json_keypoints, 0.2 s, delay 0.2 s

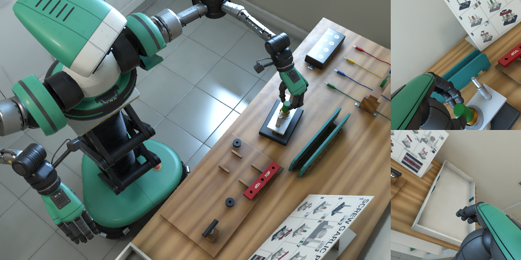R 457 -299 1168, 0 0 -100, 100 0 0, 96, tips 15 -12 123, 21 106 124, 4 106 125, -13 107 122, -28 104 102. L 519 465 1017, 6 -6 -100, -100 0 -6, 18, tips 14 -26 124, 24 -59 125, 6 -59 125, -10 -43 56, -22 -42 51. Base. Camera 935 -289 2223, -39 32 -86, 65 76 -2
{"right": {"points": [457.1, -298.7, 1288.3, 399.0, -298.7, 1168.3, 515.0, -298.7, 1168.3], "thumb": [15.0, -12.0, 123.1], "index": [21.1, 105.6, 124.2], "middle": [4.0, 106.3, 125.3], "ring": [-12.5, 106.7, 121.6], "little": [-28.1, 104.4, 102.2]}, "left": {"points": [511.0, 473.0, 1136.6, 499.4, 465.1, 1015.9, 537.7, 465.3, 1018.3], "thumb": [14.2, -25.5, 124.3], "index": [24.1, -59.0, 125.2], "middle": [6.5, -58.7, 125.2], "ring": [-10.1, -43.2, 55.9], "little": [-21.8, -41.6, 50.8]}, "base": [0.0, 0.0, 0.000]}

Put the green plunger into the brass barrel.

{"right": {"thumb": [14.9, -12.0, 123.1]}, "left": {"points": [511.1, 472.7, 1125.6, 507.2, 465.0, 1005.3, 530.1, 465.1, 1006.8], "thumb": [16.5, -36.2, 122.1], "index": [22.7, -51.5, 122.7], "middle": [6.4, -56.7, 124.3], "ring": [-10.2, -43.4, 55.7], "little": [-21.4, -41.6, 50.8]}, "base": [0.0, 0.1, 0.000]}
